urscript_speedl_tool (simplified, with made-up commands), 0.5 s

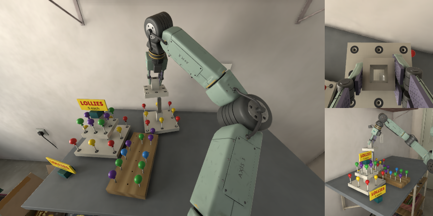R -39 185 546, -11 86 49, 98 1 21, 37. Base. Camera 472, 0 54 84, 100 0 0

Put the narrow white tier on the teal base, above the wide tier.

speedl(in_tool([-0.021, 0.029, 0.009, 0.00, 0.00, 0.00]), a=5)
rq_move(197)
set_base([0.000, 0.000, 0.000])
